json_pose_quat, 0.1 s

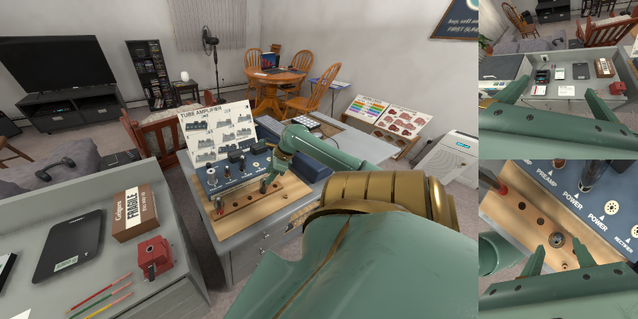R 331 -494 129, 26 15 -96, 52 -86 1, 54. L 373 426 559, 82 -18 -55, -40 -86 -32, 110. Base. Head -50 40. Camera 128 -65 605, 49 -59 -64, -77 -64 0
{"right": {"position": [0.331, -0.494, 0.129], "rotation": [0.035, -0.952, -0.267, -0.146], "gripper": 0.054}, "left": {"position": [0.373, 0.426, 0.559], "rotation": [0.043, -0.839, 0.265, -0.473], "gripper": 0.110}, "base": [0.000, 0.000, 0.000], "head": [-0.873, 0.698]}

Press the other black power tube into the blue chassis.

{"right": {"position": [0.332, -0.495, 0.127], "rotation": [0.036, -0.952, -0.266, -0.146]}}
